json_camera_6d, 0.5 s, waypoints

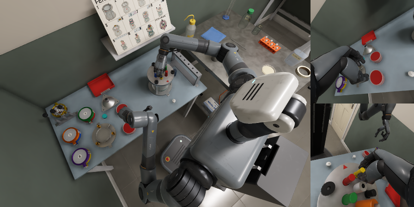R 44 -205 994, 1 49 87, -42 80 -44, 9, tips 16 35 123, 25 63 124, 6 58 124, -14 43 57. L -150 78 840, 1 40 91, 79 56 -25, 37, tips 17 -20 124, 26 -73 125, 6 -73 125, -13 -40 66. Base. Camera 1043, -2 -40 -92
{"right": {"position": [0.044, -0.205, 0.994], "rotation": [0.910, 0.356, -0.214, -0.415, 0.796, -0.440], "gripper": 0.009, "thumb": [0.016, 0.035, 0.123], "index": [0.025, 0.063, 0.124], "middle": [0.006, 0.058, 0.124], "ring": [-0.014, 0.043, 0.057]}, "left": {"position": [-0.150, 0.078, 0.840], "rotation": [0.612, -0.725, 0.316, 0.791, 0.557, -0.252], "gripper": 0.037, "thumb": [0.017, -0.020, 0.124], "index": [0.026, -0.073, 0.125], "middle": [0.006, -0.073, 0.125], "ring": [-0.013, -0.040, 0.066]}, "base": [0.000, 0.000, 0.000]}

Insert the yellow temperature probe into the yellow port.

{"right": {"position": [0.044, -0.203, 1.000], "rotation": [0.910, 0.357, -0.212, -0.415, 0.797, -0.438], "gripper": 0.000, "thumb": [0.018, 0.042, 0.121], "index": [0.025, 0.059, 0.123], "middle": [0.006, 0.056, 0.123], "ring": [-0.013, 0.042, 0.057]}, "left": {"position": [-0.150, 0.078, 0.840], "rotation": [0.612, -0.725, 0.316, 0.791, 0.557, -0.252], "gripper": 0.037, "thumb": [0.017, -0.020, 0.124], "index": [0.026, -0.074, 0.125], "middle": [0.006, -0.073, 0.125], "ring": [-0.013, -0.040, 0.067]}, "base": [0.000, 0.000, 0.000]}
